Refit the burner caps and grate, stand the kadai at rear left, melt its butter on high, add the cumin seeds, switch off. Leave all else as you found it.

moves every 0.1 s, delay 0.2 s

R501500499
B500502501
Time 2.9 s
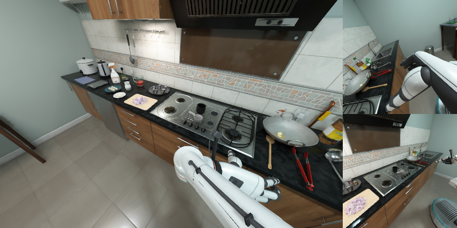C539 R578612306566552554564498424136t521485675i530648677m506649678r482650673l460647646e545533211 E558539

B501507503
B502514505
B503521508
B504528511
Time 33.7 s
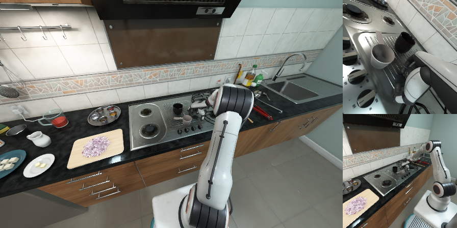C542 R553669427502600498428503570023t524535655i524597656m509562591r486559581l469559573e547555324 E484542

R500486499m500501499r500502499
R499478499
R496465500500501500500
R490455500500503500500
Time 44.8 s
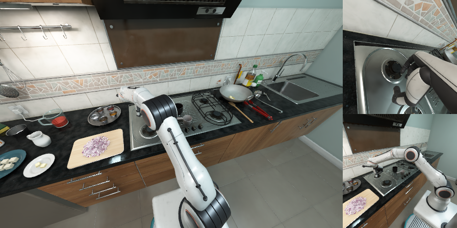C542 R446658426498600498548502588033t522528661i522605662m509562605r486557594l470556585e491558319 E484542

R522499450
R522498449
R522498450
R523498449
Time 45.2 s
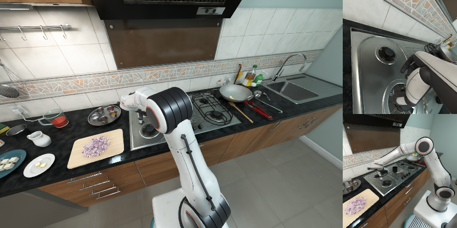C542 R454658407498600499548502588033t522528661i522605662m509562605r486557594l470556585e499545305 E484542

R522499450
R521500453
R516507464
R510514478
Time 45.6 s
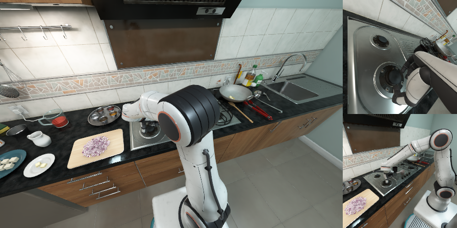C542 R462658386498600499548502587033t522528661i522605662m509562605r486557594l470556585e509537290 E484542

R505516490
R502512497
R501506500
hold
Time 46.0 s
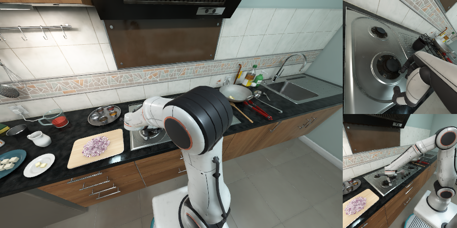C542 R465665379498600497548503587034t522528661i522605662m509562605r486557594l470556585e509537289 E484542

hold
R497499499
R493500499
R493500500
R496499501
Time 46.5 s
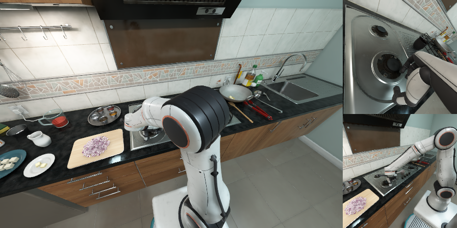C542 R463665379498600497548503587034t522528661i522605662m509562605r486557594l470556585e508537290 E484542

R498499502
R499499502
hold
hold
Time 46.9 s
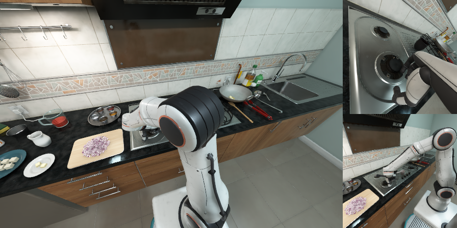C542 R462665380499600497548503587034t522528661i522605662m509562605r486557594l470556585e507538291 E484542

hold
R504485497
R507471496
R516464503501504501500
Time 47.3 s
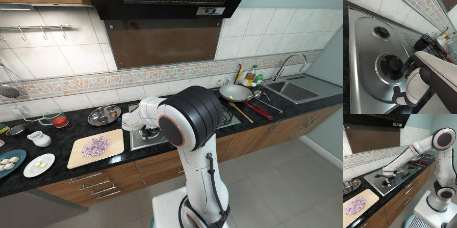C542 R462663380499600497548503587034t522528661i522605662m509562605r486557594l470556585e509537289 E484542

R525467513502508500500
R536478522503511500500
R543491527504514501500t500503495i501497495
R547497530505516501500t501505493i502495494
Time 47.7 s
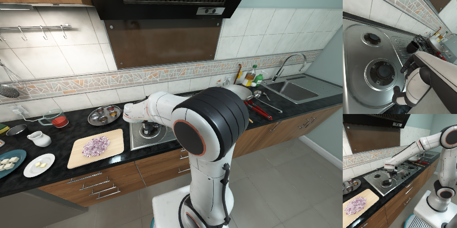C542 R472650385498600500557501582034t522528661i522605662m509562605r486557594l470556585e515535285 E484542

R548497530506516500500t501504495i501495496
R547497529506516500500t501503498i501496499
R546497529505516500500i500498500
R547498529505517500500t500502500i500499500
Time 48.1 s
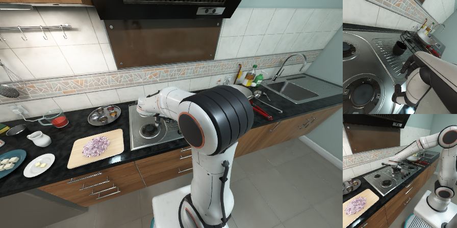C542 R494648399496600509576497564025t524534654i524598656m509562605r486557594l470556585e517535288 E484542

R547498529506517500500t499499501i500498499
R547498529506516500500t500501500i500499500
R546497528506516500500
R546497529506516500500
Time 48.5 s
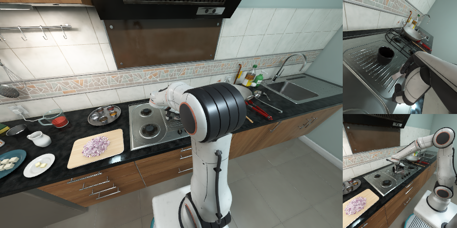C542 R514647412497599516590495544023t523535655i524597656m509562605r486557594l470556585e518537296 E484542

R547497529505516499500
R546498529505516500500
R545498529506516500500
R546498529506517500500
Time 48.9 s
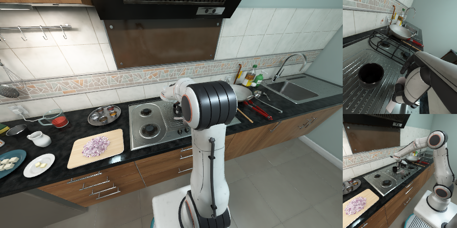C542 R532646423501597522597494524023t523535655i524597656m509562605r486557594l470556585e519541306 E484542

R546498529506517500500
R545498528505516500500
R545498528505516500500
R546498529506516500500
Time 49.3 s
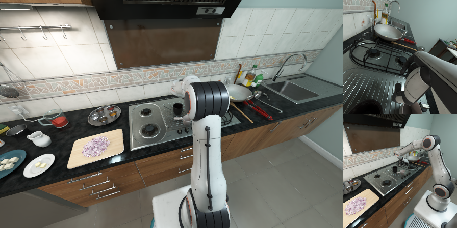C542 R552645436505596528600494500023t523535655i524597656m509562605r486557594l470556585e523547318 E484542

R545498529506516500500
R545497529505516500500
R543497528505515500500
R542497527506514500500
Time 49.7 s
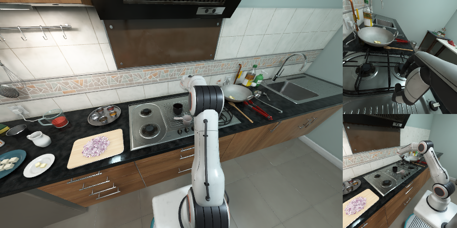C542 R572644448512594533597497475023t523535655i524597656m509562605r486557594l470556585e528558332 E484542

R538498525505513500500
R532501521504511500500
R525505517504509499500
R515504510503505499500
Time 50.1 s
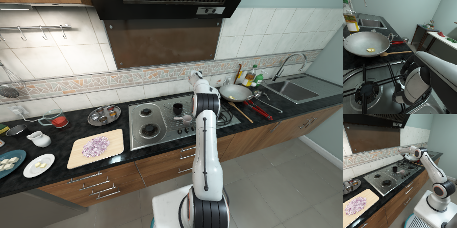C542 R590644460518592535589500455023t524535655i524597656m509562605r486557594l470556585e534576345 E484542

R505501503
hold
hold
R499499499
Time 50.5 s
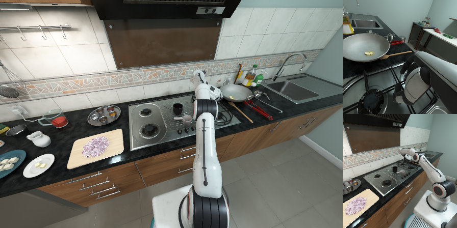C542 R593645462520591536588500452023t524535655i524597656m509562605r486557594l470556585e536582348 E484542

hold
R499499499
R498499499
hold
hold
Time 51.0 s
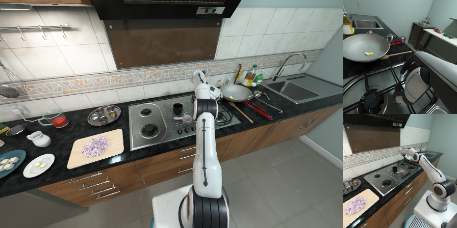C542 R593645462520591537588500452023t524535655i524597656m509562605r486557594l470556585e536582348 E484542

R499500498
R499505497
R500511497
R500516496
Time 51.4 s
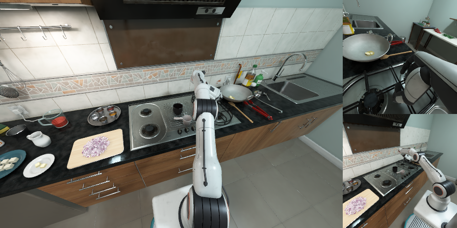C542 R593645462520591537588500452023t524535655i524597656m509562605r486557594l470556585e536581348 E484542

R500518496
R500517497
R500515498
R500511498
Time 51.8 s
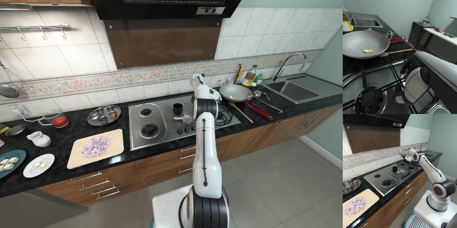C542 R593653461520591537588500452023t524535655i524597656m509562605r486557594l470556585e536582348 E484542

R500506499
hold
R499502498
R499502498
